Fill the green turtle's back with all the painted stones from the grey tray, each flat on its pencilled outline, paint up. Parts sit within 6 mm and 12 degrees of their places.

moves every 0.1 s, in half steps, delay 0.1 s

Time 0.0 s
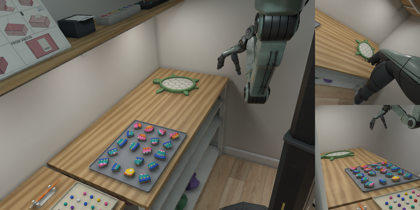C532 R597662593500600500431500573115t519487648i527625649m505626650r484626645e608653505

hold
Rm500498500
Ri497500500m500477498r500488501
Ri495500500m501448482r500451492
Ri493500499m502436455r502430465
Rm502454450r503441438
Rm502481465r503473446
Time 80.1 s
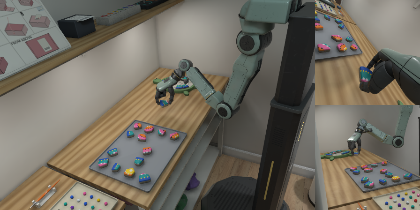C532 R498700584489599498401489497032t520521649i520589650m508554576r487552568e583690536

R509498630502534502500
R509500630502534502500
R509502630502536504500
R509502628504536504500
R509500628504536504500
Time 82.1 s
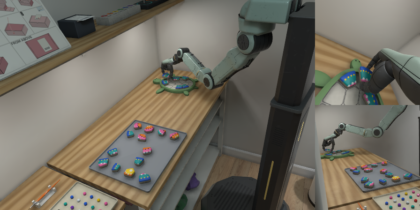C532 R504703679487598514436481574032t520521649i520589650m508554576r487552568e572668576

R500510500502502502500
R500520500504504502500
R500524498
R500522498
R500520500
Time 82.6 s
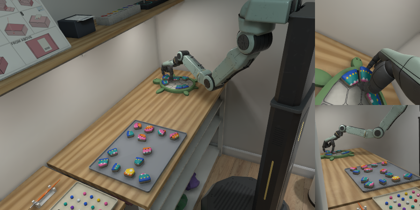C532 R504708679487598516437479575032t520521649i520589650m508554576r487552568e572670574

R500516500
R500510500
R500506500
R500504498t502517497r500500499
Rt500513498i500491499
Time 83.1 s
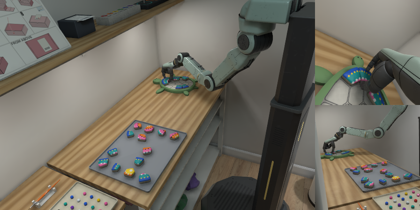C532 R504710679486598516437479575022t520527648i521582649m508554576r487552568e572670574

Rt500504500i500496500m500500501r500500501
Rt500499500i499505501m500499503r500499503
R498514502m500499504r500498504
Rt500501500m500499504r500498504
Rt500506500i500497501m500499503
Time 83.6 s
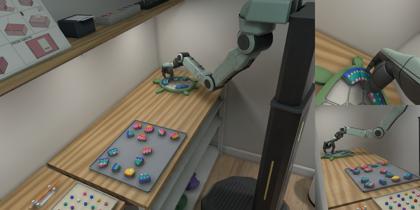C532 R504710679486598516437479575024t520526648i520583649m508553580r487550571e573670574

R500504500
R500500500
R498502500
R496506500
R496510500
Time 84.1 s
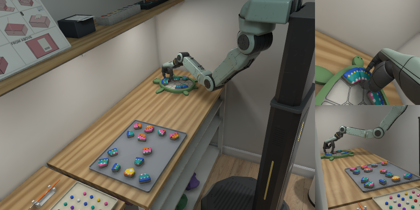C532 R504709679486598516437479575021t520527649i520582650m508552582r487549573e572670574

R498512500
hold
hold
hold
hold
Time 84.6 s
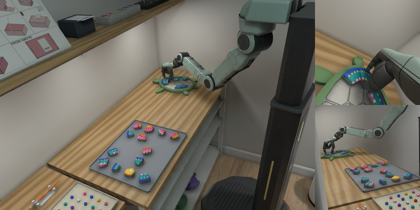C532 R504709679486598516437479575021t520527648i520582650m508552582r487549573e572670574

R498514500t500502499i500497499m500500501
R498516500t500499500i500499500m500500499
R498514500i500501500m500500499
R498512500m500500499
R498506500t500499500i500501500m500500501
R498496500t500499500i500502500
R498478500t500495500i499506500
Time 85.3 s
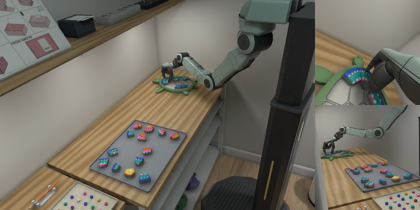C532 R503710679486598516437479575024t519525648i520583650m508552581r487549573e572670574

R498462498t500491500i499511500m500500503r500499503
R498462482t501490500i500512500m500500506r500499505
R496472462498498500500t500492500i500509500r500499505
R490480441498494498500t500497500m500500504r500500504
R483484425498492498500
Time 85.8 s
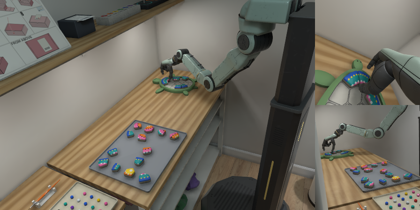C532 R502702674486598515437480575042t519514648i519597650m508552587r487548578e572672571

R479492406498490496500m500500502
R475496388496490496500
R476498380496490496500
R474500380496488496500
R474502380494488497500
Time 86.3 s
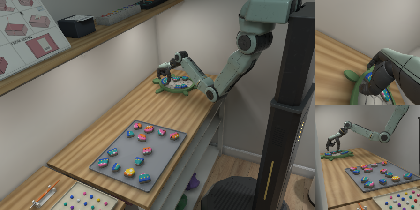C532 R497699645488598512430483569042t519514648i519598650m508552590r487548579e574682554

R474504382494488497500
R474504382495488494500
R474504380495488494500
R474506380496488496500
R474508380496488496500
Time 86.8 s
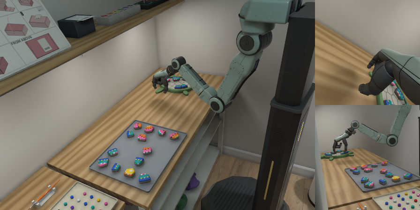C532 R490700613490599508422487561042t519514648i519598650m508552590r487548579e577688539

R474508380496488496500
R474508380496490496500
R474510380496490496500
R474510380495488494500
R474510382495488494500
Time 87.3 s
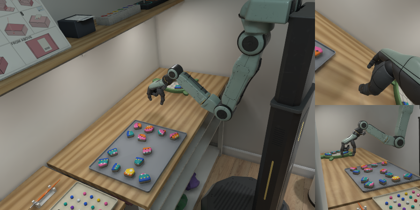C532 R483702579493600505416491554042t519514648i519598650m508552590r487548579e580691527

R472512382496488496500
R474510382496488496500
R475508384496488496500
R478506400496490496500
R482504417498492496500
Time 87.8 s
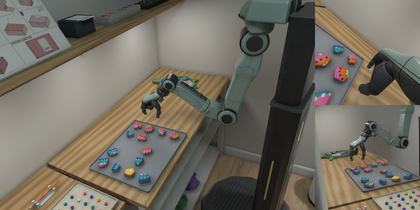C532 R476705547497600502410496544042t519514648i519598650m508552590r487548579e580691520

R486510439498494498500
R492516457
R496512478498498500500
hold
hold
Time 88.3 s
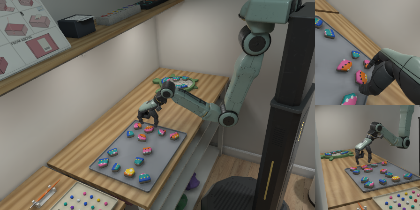C532 R474707534498600501409498541042t519514648i519598650m508552590r487548579e580691518

R500500500
hold
hold
hold
R500514500t500504500i500497500
R500530498t500506500i500495500
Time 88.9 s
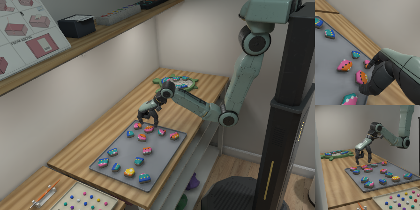C532 R474709534498600501409498541041t519515648i519598650m508552590r487548579e580691518

R502534498
R500530498498500500500t500504500i500495500
R500522500t500504500i500494500
R500514500i500494500
Rt500503500i500494500
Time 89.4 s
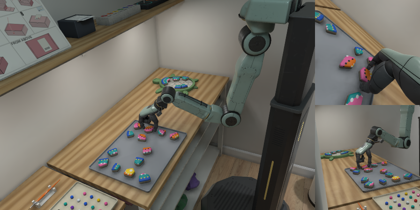C532 R474716534498600500409499541029t519522648i519589650m508552590r487548579e583692518

Rt500503500i500494500
Rt500504500i501494500
Rt501500500i500498499
Rt501506499i501493498m500500498r500500499
Rt501512498i502488497m500499496r500500496
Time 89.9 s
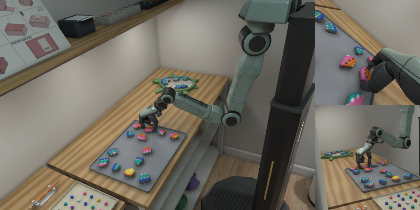C532 R474716534498600500409498541026t520523649i520585650m508552589r487548579e583692518

Rt501516497i502485497
R500492500m500500496r500500496
R500484500i502485497m500500496r500500497
R500472500m500500496r500500497
R502462504500502500500m500500496r500501497
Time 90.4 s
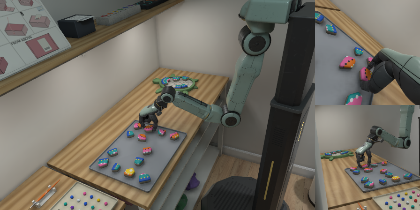C532 R474713534498600500409498541024t520524648i520584650m508552583r487549573e582692518

R506458518500506500500
R509462535500514500500m500500496r500501497
R516468559500522500500
R522478576500528498500m500501497r500501497
R528486598500536498500
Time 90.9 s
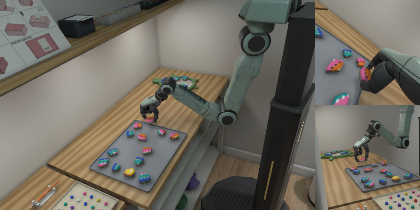C532 R477704546498600500416498555025t520524648i520584650m509552577r487550569e579691520

R533492615502542500500
R534494621502546500500m500502499r500501499
R534494621500546500500
R534494621502546500500
R534496621502546500500
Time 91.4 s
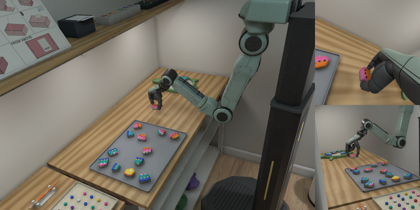C532 R486702579498600500446499584026t520524648i520584650m508554576r487551567e575690527

R536496623502546498500
R536498623502546498500
R534500621502546500500
R534500621502546500500
R534500621502546500500
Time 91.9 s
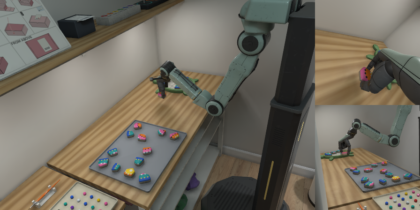C532 R496702612499600500487500599026t520524648i520584650m508554576r487551567e568685539

R534502623502546500500
R534506623504546500500
R534506621504546498500
R532504619502546500500
R531502615502544500500
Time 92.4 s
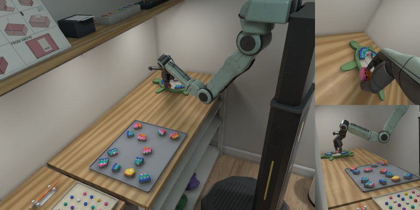C532 R505703646499600501530499595026t520524648i520584650m508554576r487551567e559674558

R528500602502538500500
R525500588502532500500
R519504567504524500500
R512510545504518500500
R506508523502510500500
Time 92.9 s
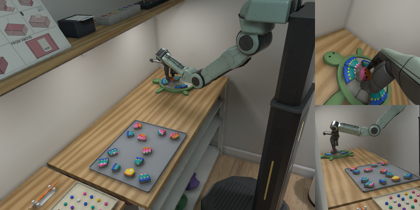C532 R512705667500600502556499583026t520524648i520584650m508554576r487551567e553661573

R499502508
hold
hold
hold
hold
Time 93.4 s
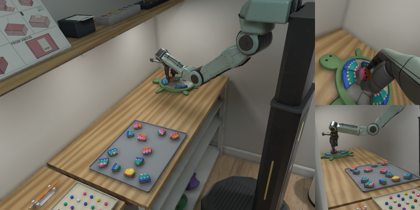C532 R512705668500600502556498583026t520524648i520584650m508554576r487551567e553660574

R498502498508500495500
R496506496513500493500
R495508494517500490500
R496508496521500488500
R493510495521500488500
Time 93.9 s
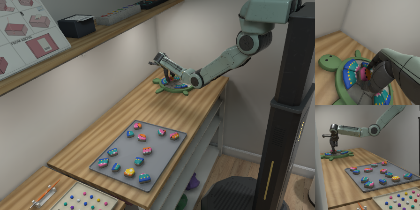C532 R511707668507599515556484581026t520524648i520584650m508554576r487551567e552663570

R494510497519500490500
R496514498511500493500
R500516500
R502512500
R502510500
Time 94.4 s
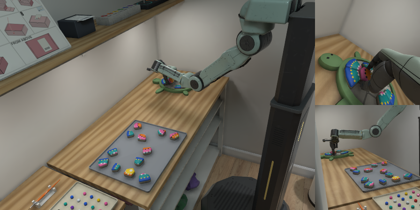C532 R511710668513596523555474579026t520524648i520584650m508554576r487551567e551664567

R500508500
R500506498
hold
hold
R500504500
hold
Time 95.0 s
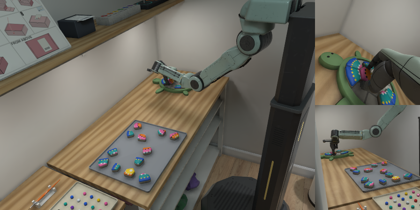C532 R510711668512596523555474579025t519525648i520584650m508554576r487551567e551664567

Rt501511499i501489498
R502506500t500504500i500496500
Rt500499500i501500500
R502506502i500500499
R502504502t500498500i500500499
R502500502
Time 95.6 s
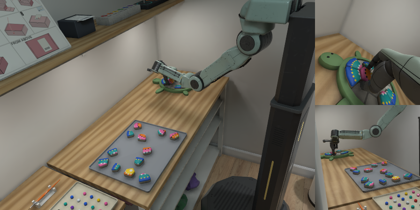C532 R511711668512597523555474580028t519524648i520587650m508554576r487551567e551664567

R502490502t500496500i500502500
R502472502t500496500i500503500
R502458500t500498500i500504500m500499505r500498504
R500460500t500501500m500498509r500499506
R500472500m500498509r500499506
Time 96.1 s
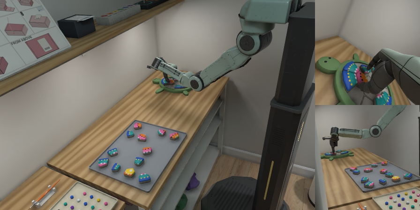C532 R511704669512596523555474579032t519520648i520590650m509553581r487550571e551664567

R500484500m499500507r500499507
Rm499500505r500499506
Rr500499505
Rm500500502
R500500500500502502500t500501500i500499500
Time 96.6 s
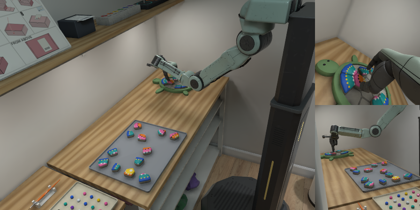C532 R511702669512596523555474579031t519521648i520591650m508552589r487549579e551663567

R506498503498506504500t500505500i500496500
R515496507497512506500t500508500i500492500
R523496510497520512500t500510500i500490500
R529496511498528516500t500510500i501489500
R538498514496536520500t500509500i501489500
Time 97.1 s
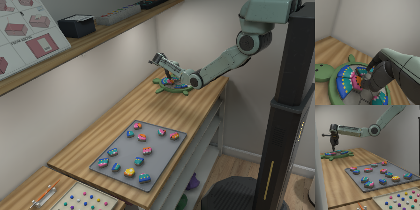C532 R515701670507598520568481571015t519532648i520581650m508552589r487549579e551661571

R544500518496540524500t500502500i500496500
R542504516498538522500t500503499i500496499m500500499r500500499
R535506511500532518500t500499500i500499500m500500501r500500501
R525506508501524512500t500502501i500497501
R517506504501516508500t500502501i500498501m500500501r500500501
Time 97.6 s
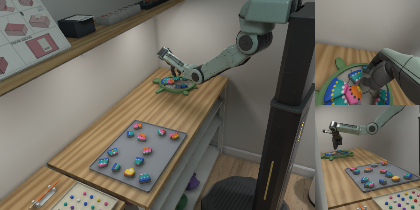C532 R525702674494598519589497545008t519536648i521574650m508552590r487548580e554658578

R508504503500510504500t500504500
Rt500506498i501494498m500500499r500500499
Rt500502500i500500499m500500499
Ri500501500m500501500
Rm500500501
hold
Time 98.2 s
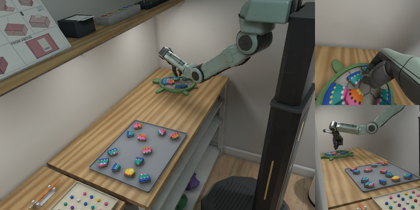C532 R526703674493598519591498541003t520540649i521572650m508553590r487548579e555657578

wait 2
R500516498502506500500
R500534496502512500500
R500540496500510500500
R500536498
R500526500
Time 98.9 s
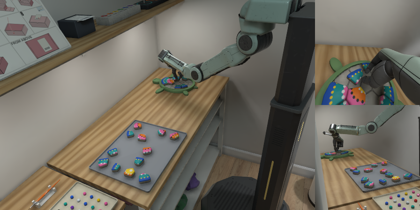C532 R526710674495598520594498535003t520540649i521572650m508552590r487548579e554656579

R500514502
R495504507500494500500
R491502513500490500500
R491500515500490502500
R493498513500490502500
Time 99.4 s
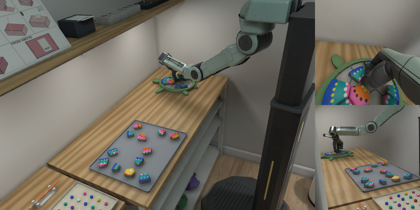C532 R525713676494598520592498540003t519540649i521572650m508552590r487548579e553655580

R493500511500488500500
R493500509500488500500
R493500509500488500500
R493500511500490500500
R491498511502490500500
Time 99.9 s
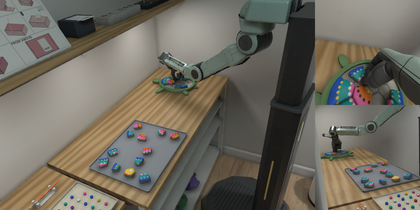C532 R523713679491598518587498549003t519540649i521572650m508552590r487548579e554655580

R491498511502488500500
R491500509500488500500
R491500509500488500500
R491500509500490500500
R491500509500490502500
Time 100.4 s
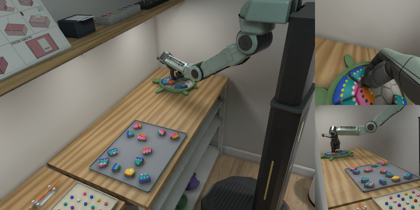C532 R520713681490598518581498558003t519540649i521572650m508552590r487548579e554655580

hold
R498500500500498500500
R500496498
R502488498
R502472498
